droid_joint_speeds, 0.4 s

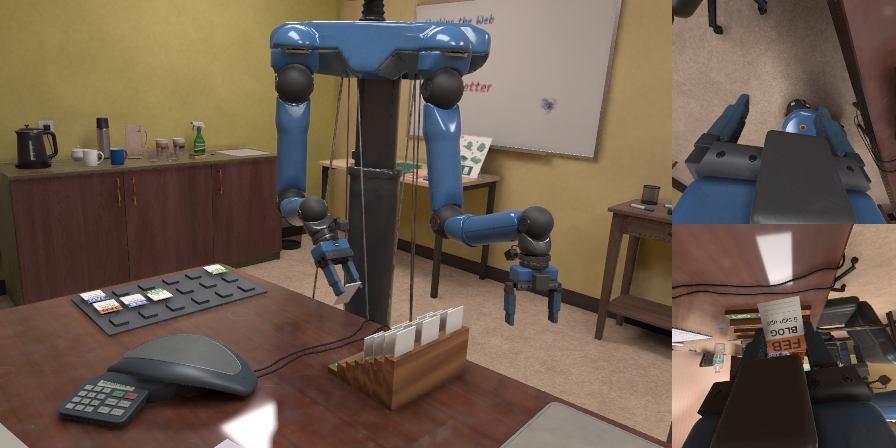R joints -31 -10 115 17 -66 146, 417 56 112, 39 55 -74, -87 48 -10, 53. L joints 42 6 104 0 -104 -20, 384 490 88, 8 7 -99, 38 -93 -4, 94. Torso joints 678. Base. Camera 1621 357 598, -93 -26 -25, -28 96 3

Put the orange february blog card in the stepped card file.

[-0.32, 0.33, -0.70, 0.31, 1.20, -0.05, 0.49, 0.00, 0.00, 0.00, 0.00, 0.00, 0.00, 0.00, 0.000, 0.000, 0.000, 0.000]
